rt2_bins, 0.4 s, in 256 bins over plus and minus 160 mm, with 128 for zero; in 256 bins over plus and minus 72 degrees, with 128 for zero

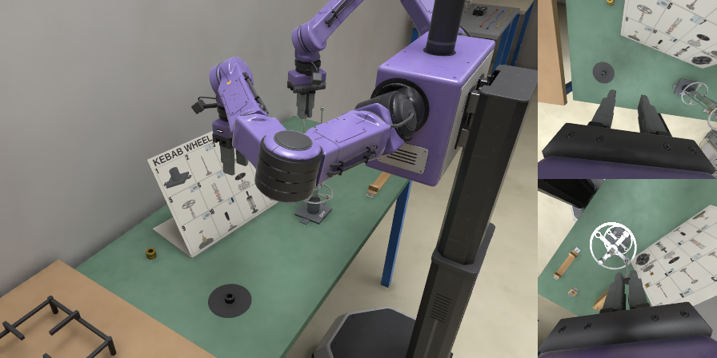R 380 9 338, 1 1 -100, 56 83 2, 12. L 381 330 328, 0 1 -100, 0 -100 -1, 40. Base. Camera -180 1020 865, 47 -69 -55, -83 -56 0

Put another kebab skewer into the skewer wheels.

0 128 127 92 128 128 128 254 128 128 128 128 128 128 146 128 128 128
